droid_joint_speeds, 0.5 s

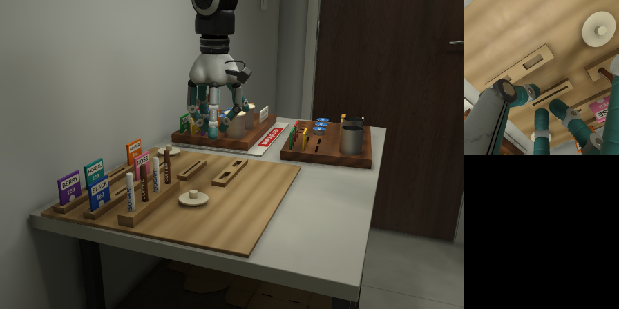R joints 11 42 91 0 46 -15, 640 -118 932, 1 -1 -100, 100 6 1, 19, tips 0 -17 147, 113 -36 130, 10 14 147, -10 15 147, -112 -36 129. Torso joints 731. Base. Camera 292 701 1174, 33 -88 -33, -93 -36 1

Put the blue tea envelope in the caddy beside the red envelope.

[-0.41, 0.33, -0.59, 0.00, 0.27, 0.46, 0.88, 0.000, 0.000, 0.000, 0.000, 0.000, 0.000, 0.000, 0.000, 0.000, 0.000, 0.000, 0.000, 0.000, 0.000, 0.000, 0.000, 0.000, 0.000, 0.000]
